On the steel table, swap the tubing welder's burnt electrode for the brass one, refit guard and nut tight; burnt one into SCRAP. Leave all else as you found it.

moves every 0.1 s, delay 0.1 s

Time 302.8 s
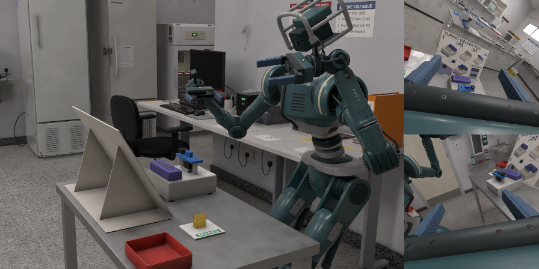C513 R502570701524515404403503476110e541613774 L540532573402515488484466592110e626589561

hold
R500497500 L500497500
R500490500e499491500 L500490500e500490500
R500482500e500482500 L500482500e500482500
R500476500e500477500 L500476500e500476500
R500476500e499477500 L500476500e501475499
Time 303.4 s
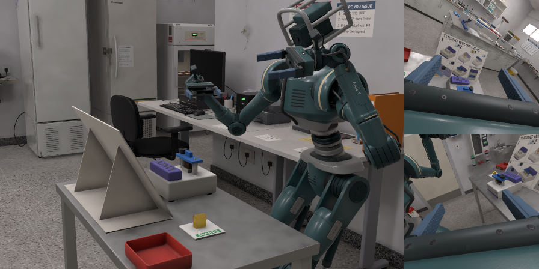C513 R502563701524515404403502476110e540607774 L540524573402515488484466592110e626582560

R500479500e500479500 L500479500e500479500
R500486500e503483500 L500486500e499487503
hold
hold
hold
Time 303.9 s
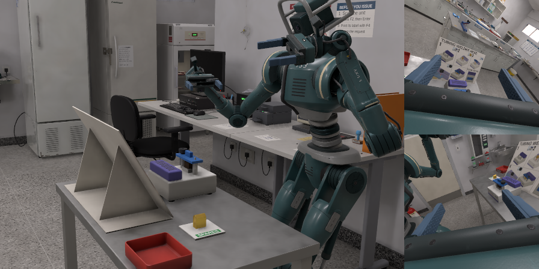C513 R502557701524515404403503476110e541600774 L540519573402515488484466592110e626576561

hold
hold
hold
B501504499
B504509498
B506515497
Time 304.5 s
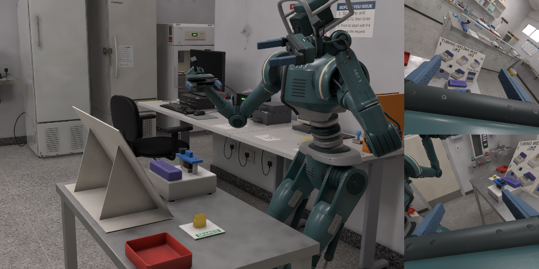C513 R502557701524515404403503476110e541600773 L540518573402515488484466593110e626576560

B508520497
B510525496
B512529495
B513532494
L500500499 B514534493
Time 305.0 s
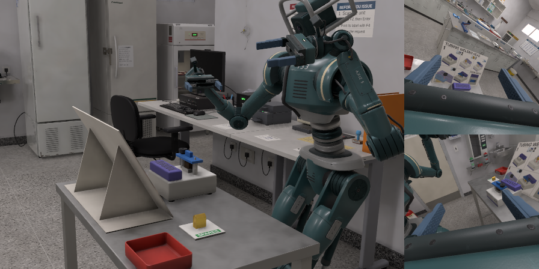C513 R502557689523515404403503477110e541600759 L537518560402515490485466593110e622576544

B514536493
B514537493
B514536493
B514535493
B514533494
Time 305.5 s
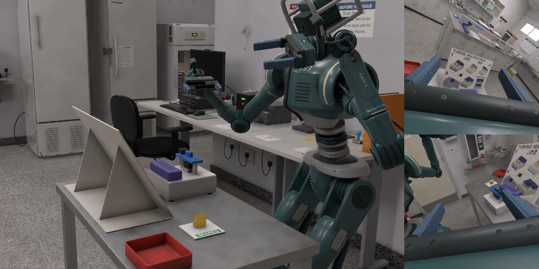C513 R501557671520515403402503480110e542600740 L533518541401515492488466593110e617575523

B512530495
B510526495
B508521496
B507516497
B505511498
